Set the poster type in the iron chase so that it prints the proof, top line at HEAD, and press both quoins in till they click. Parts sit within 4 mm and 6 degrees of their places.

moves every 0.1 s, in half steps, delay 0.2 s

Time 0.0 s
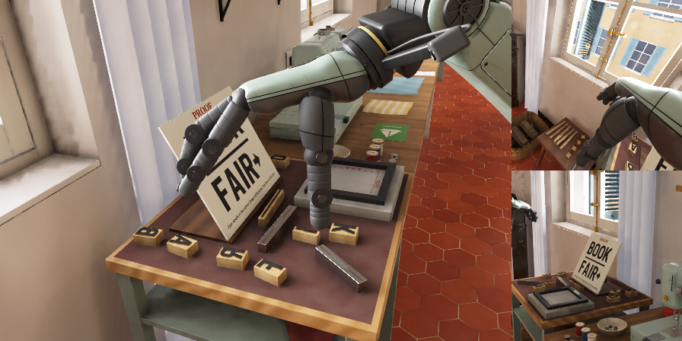C526 R496552342469591473405471511115t519487648i527625649m505626650r484626645e612555381

hold
Rm500498500
Ri497500500m500477498r500488501
Ri495500500m501448482r500451492
Ri493500499m502436455r502430465
Rm502455450r503442438
Rm502481465r503474446
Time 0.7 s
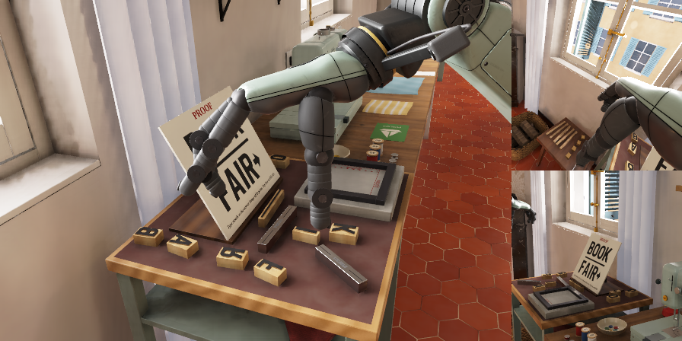C526 R496552342469591473405471511098t519487648i523624649m506584639r483590643e612555381

Rm501496487r501495471
Rm500498492
Ri500501500m500500494
R506506509503498501500t500503501i500497500m500500496r500500499
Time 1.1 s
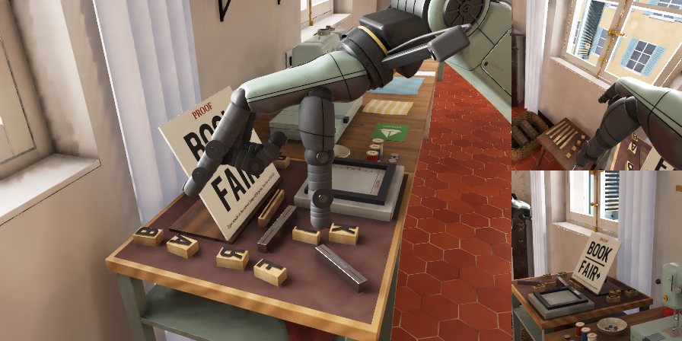C526 R496552342469591473405471511081t520487647i520621650m508553595r486549581e612555381

R514516525507492502500t500507501i500493500
R522528541514486503500t500510501i500491500
R530536555524480506500t500511500i500491500
R537544565531474507500t500510500i500490500
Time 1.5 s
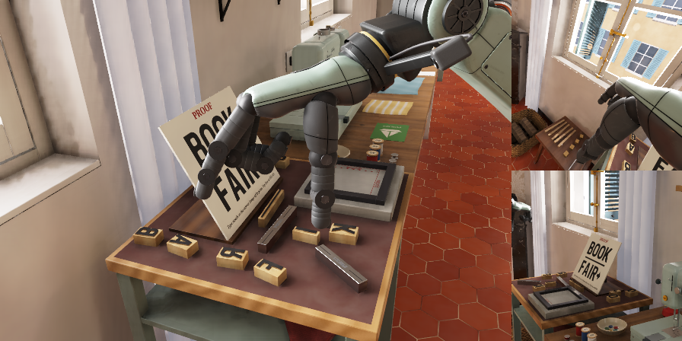C526 R497555346469592475405470506072t520492649i520615650m508553590r487548580e614556383

R541548572535470508500t500510500i500490500
R541548570533466506500t500510500i500489500
R537546567525464503500t500511500i500489500
R533544567520464503500t500511500i500489500
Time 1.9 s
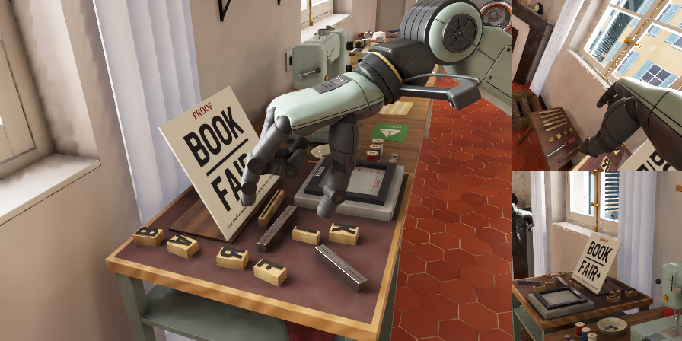C526 R505565361467594491408466478053t520505649i520602650m508553590r487548580e626558388

R533544567520464501500t500510500i500490500
R535544566519462499500t500510500i500495500
R537546567521460498500t500501500
R537550571521458498500
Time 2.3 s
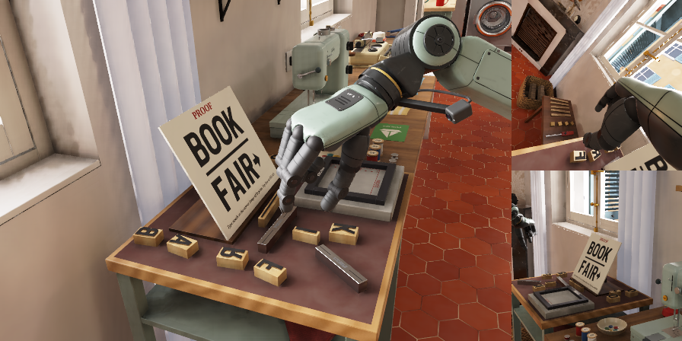C526 R513574376467594496420470449033t520519649i520589650m508553590r487548580e634558390

R538550575522458496500t500501500i500498500
R540552579521458494500t500505500
R540552579522460491500
R540552579524464490500t500507499i500493499m500500499
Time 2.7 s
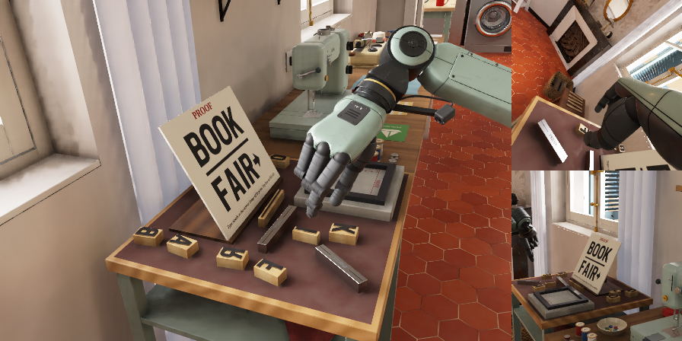C526 R521585393468595500441480422031t520520649i520588650m508553590r487548580e633558391

R535544568522470491500t501519496i502480495m500500496r500500497
R528534555516478492500t499501500i499501500m500500501r501500500
R520526539512486493500m500500502r500500501
R511518522507492495500t499491502
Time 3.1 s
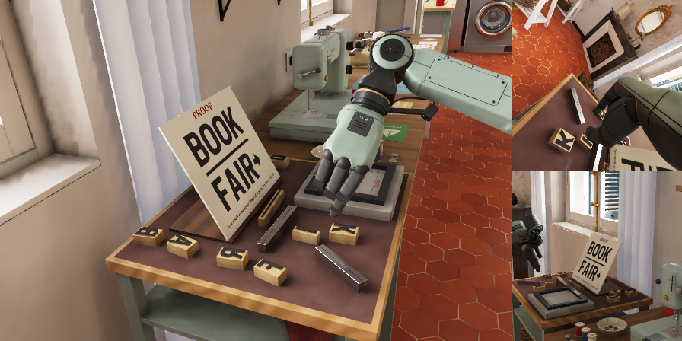C526 R529596409470595507462495408010t520534647i521574647m508552587r487548578e628558394

R505510507
R501504504
R501502502502500499500
hold
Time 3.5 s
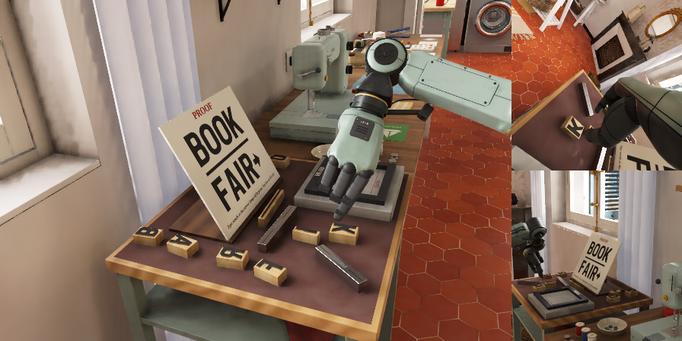C526 R532599413472596509467499406024t519526649i519586650m508553590r487548580e626558396

hold
R504528505502502499500
R509550512
R509544512500502500500
R504528509500504500500
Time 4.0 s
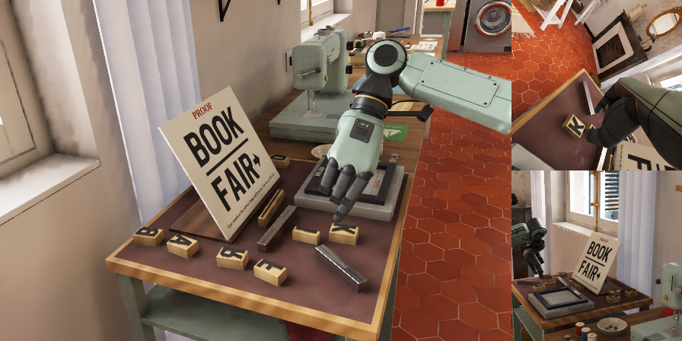C526 R532602414472596510467500406024t519526649i519586650m508553590r487548580e626558396

R501524504500502500500
R500524500
R502520499
R500516500
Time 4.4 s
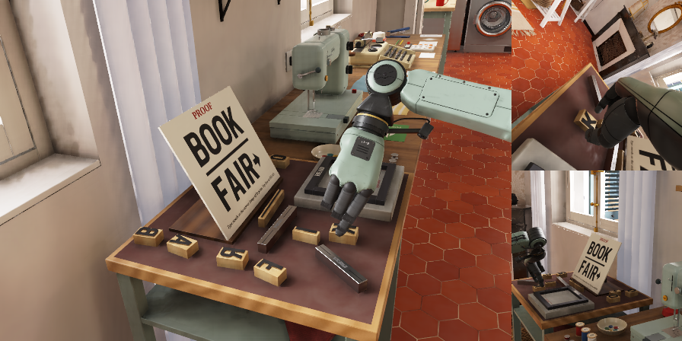C526 R533610416473596510465500406024t519526649i519586650m508553590r487548580e627558395

R500510500
R500506500
hold
hold
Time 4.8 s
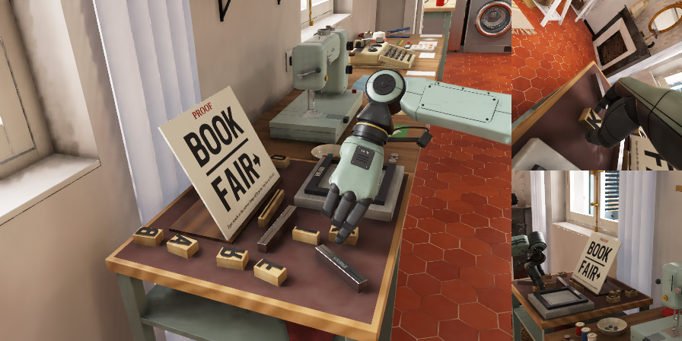C526 R533613416473596510465500406024t519526649i519586650m508553590r487548580e628558395

hold
Rt500505500i500497500
Rt500507500i500495500
hold
Rt500505500i500495500
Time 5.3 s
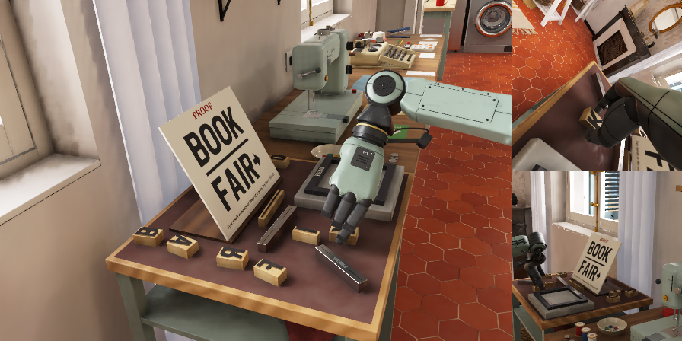C526 R533614416473596510465500406021t519528649i520585650m508552590r487548580e628558395

Rt500505500i500495500
Rt500501500i500499500
Rt501505498i501495498m500500499r500500499
Rt501510497i501490497m500499496r500500496
Rt501513497i502487497
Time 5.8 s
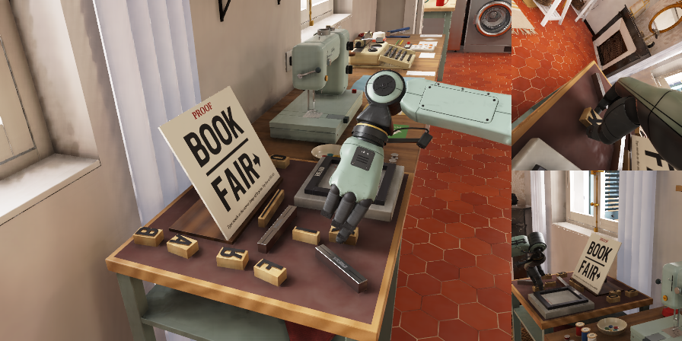C526 R533614416473596510465500406015t519533649i520581651m508552590r487548580e628558395

Rt501512497m500500496r500500496
R500488500m500500496r500500497
R500468500m500500496r500500497
R500450511m500500496r500500497
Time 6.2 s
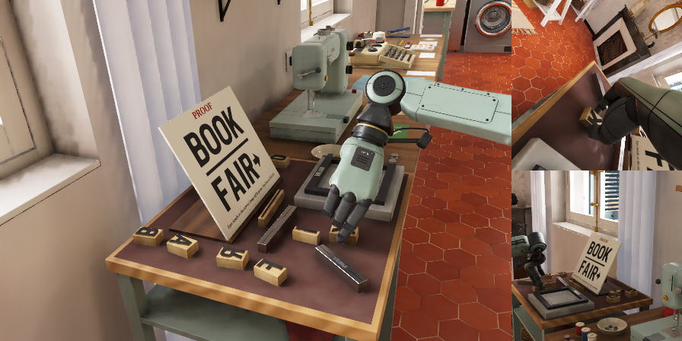C526 R533614416473596510465500406013t519534648i520580650m508552586r487549576e628558395

R497438531499500503500m500500496r500501497
R494436556500502504500
R493446576503502501500m500500496r500501497
R490462590504504499500
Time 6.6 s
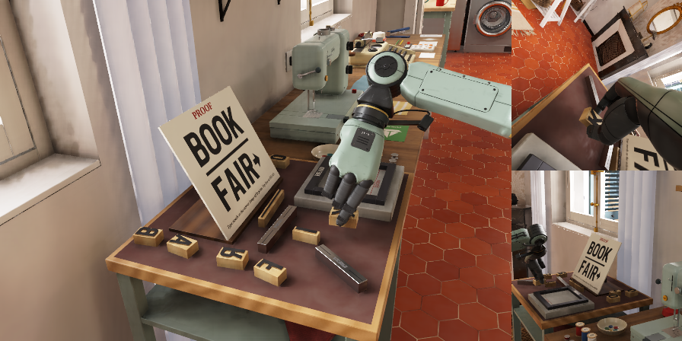C526 R533604419472595510465500406013t519534648i521580650m508552581r487549572e626558397

R490482599504504499500
R492496594501502497500m500502499r500501498
R492500578499502496500
R493504554499502496500
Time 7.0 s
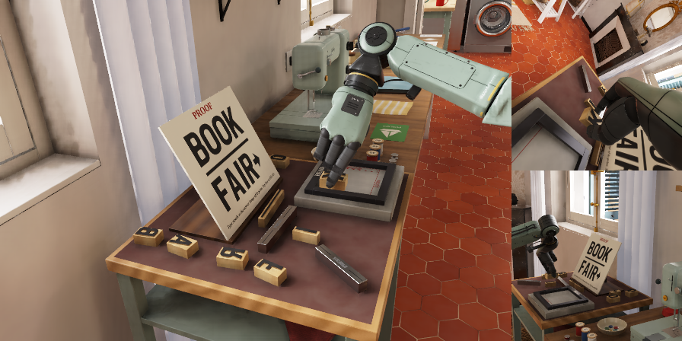C526 R531595438471595513463501407013t519534648i521580650m508552577r487550569e618555406

R497508529
R500508511500500500500
R501504504
R501502502
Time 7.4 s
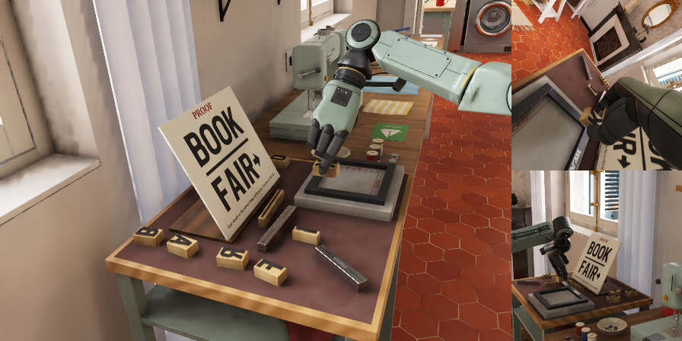C526 R529596451473596511462500407014t519534648i521580650m508554576r487551567e612552415

hold
hold
hold
R503504503498502501500
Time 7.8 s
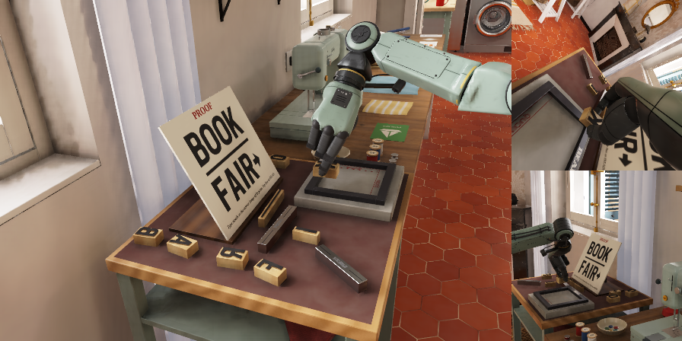C526 R530597452473596511462500407014t519534648i521580650m508554576r487551567e612552415

R508510510494502502500
R511512517491502504500
R513512521489502504500
R510512515491502504500
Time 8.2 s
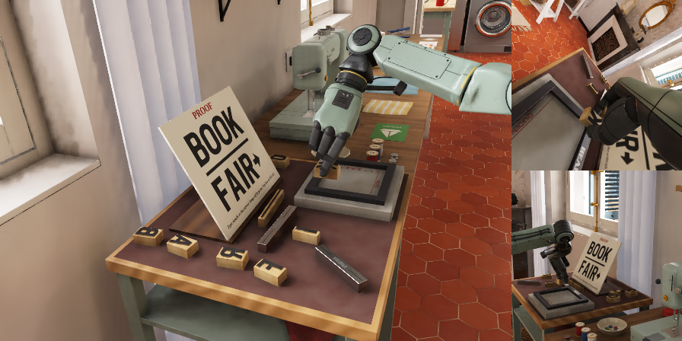C526 R531598453472596509461497408014t519534648i521580650m508554576r487551567e612552415

R505514507
R503516501
R502518499
R499520498
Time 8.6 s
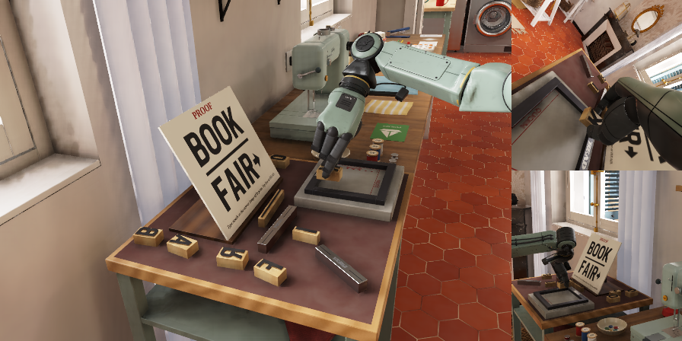C526 R532601455470595504460491409014t519534648i521580650m508554576r487551567e613551418

R499518498
R499514498
R499510498
R499506498
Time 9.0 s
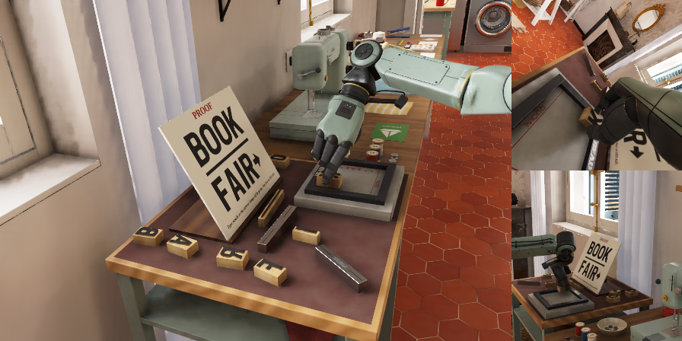C526 R532605455470595504460491409014t519534648i521580650m508554576r487551567e613551418

R500504500
R500504500
hold
hold
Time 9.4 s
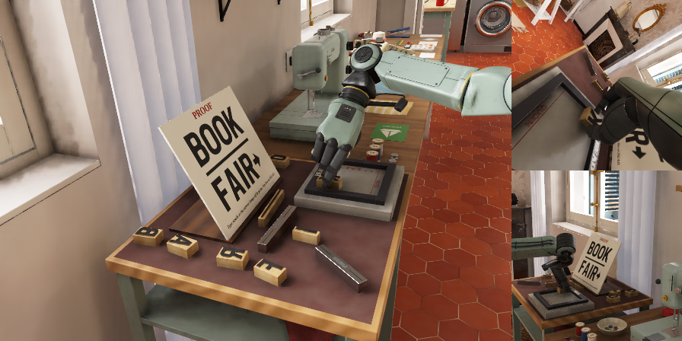C526 R532607455470595504460491409014t519534648i520580650m508554576r487551567e613551418

R500502500500500500500t501506499i501494499
Rt500501500i500500501
Rt500499500i500501500
hold
Rt500499499i500501499
Rt500499500i500501500
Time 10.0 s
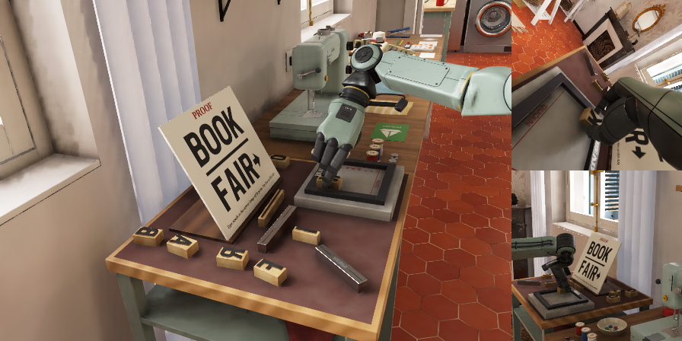C526 R532607455470595504460491409016t519533649i520581651m508554576r487551567e613551418

Rt500496500i499505500
Rt500496500i499506500
Rt500498500i499506500
hold
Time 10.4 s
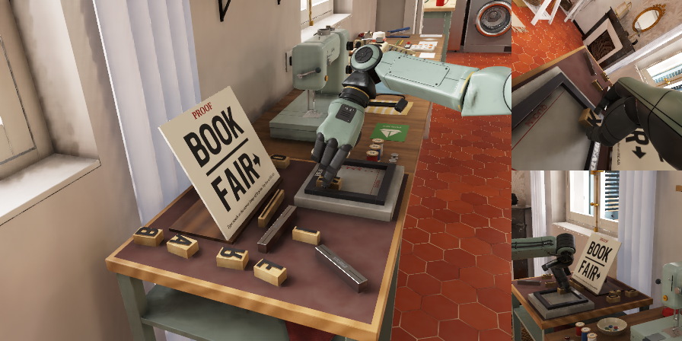C526 R532607455470595504460491409018t519530648i520582650m508554576r487551567e613551418

R500492500
R500478500
R500470500t500499500i500498500m500499505r500499505
R500470500m500498509r500497507
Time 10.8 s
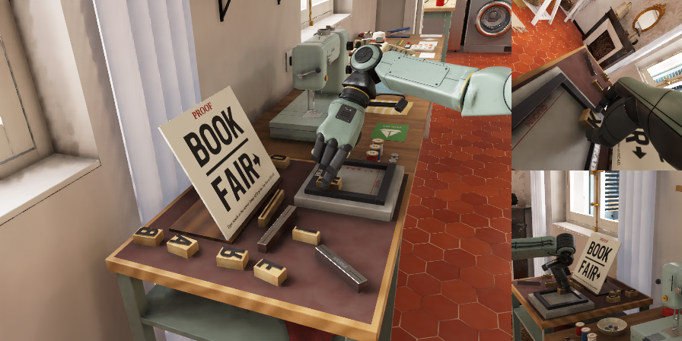C526 R532606455470595504460491409023t519528648i519588650m508554576r487551567e613551418

R500478500m500498509r500497508
R498490501m500500507r500499507
Rm500500503
R500500500t500499500m500500503r500501503
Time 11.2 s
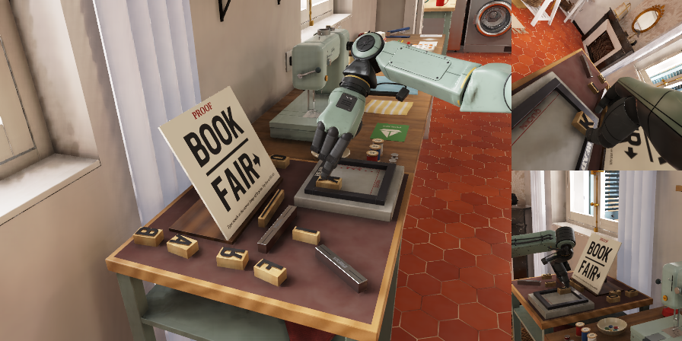C526 R532600455470595504460491409022t519528648i519586650m508552584r487548574e613551418

Rm500500502
R496500489t500501500i500497500r500500501
R485502472502502499500t501503500
R474504450506506500500t501501500i500499500
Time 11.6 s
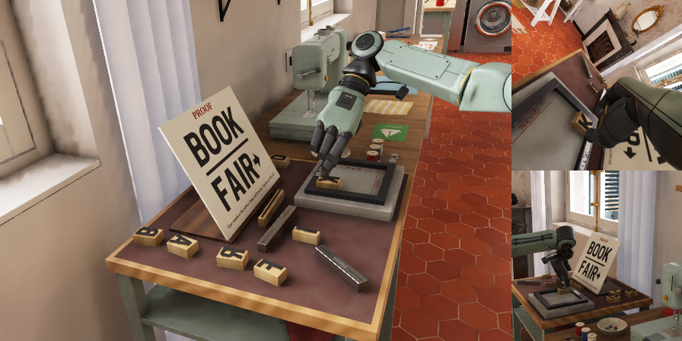C526 R532600455470595504460491409023t519527648i519586650m508552588r487548579e613551418

R462506431511508500500t500501500i500499500
R455506414509508501500t501505499i501494499m500501499r500500498
R451506408501508504500t500501500i500499500m500501501r500501500
R448508407496508506500t500499500r500500501
